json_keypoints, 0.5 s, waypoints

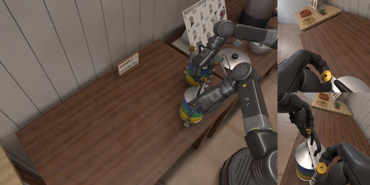R 615 94 190, -31 17 -94, 50 86 -1, 26, tips 15 27 124, 24 68 125, 6 67 125, -10 40 66, -22 39 59. L 586 235 189, 32 -11 -94, -31 -95 1, 24, tips 15 -26 125, 24 -66 125, 6 -65 126, -10 -40 66, -21 -39 60. Base. Camera 507 728 883, 35 -47 -81, -81 -58 -1
{"right": {"points": [652.0, 74.2, 302.1, 603.7, 74.4, 189.8, 626.8, 113.8, 189.3], "thumb": [14.9, 26.6, 124.3], "index": [23.9, 68.0, 124.9], "middle": [6.3, 66.5, 125.0], "ring": [-9.7, 40.2, 65.8], "little": [-21.6, 38.7, 59.1]}, "left": {"points": [547.7, 248.9, 302.4, 579.0, 214.3, 189.6, 592.8, 256.4, 189.2], "thumb": [15.1, -26.2, 124.6], "index": [24.1, -66.0, 125.3], "middle": [6.1, -65.1, 125.6], "ring": [-9.8, -40.2, 66.0], "little": [-21.1, -38.8, 60.0]}, "base": [0.0, 0.0, 0.000]}

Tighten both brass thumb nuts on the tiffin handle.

{"right": {"points": [647.9, 67.2, 302.0, 606.2, 82.9, 189.7, 624.7, 103.8, 189.3], "thumb": [16.1, 37.1, 122.6], "index": [23.1, 64.5, 124.7], "middle": [6.4, 61.8, 124.1], "ring": [-9.7, 40.2, 63.8], "little": [-21.5, 38.8, 58.3]}, "left": {"points": [551.1, 256.6, 303.1, 580.1, 224.7, 190.3, 593.0, 248.1, 190.1], "thumb": [16.0, -41.5, 120.6], "index": [22.9, -59.6, 123.6], "middle": [6.2, -58.4, 122.9], "ring": [-9.9, -40.2, 63.5], "little": [-21.1, -39.3, 57.5]}, "base": [-0.1, -0.1, 0.000]}
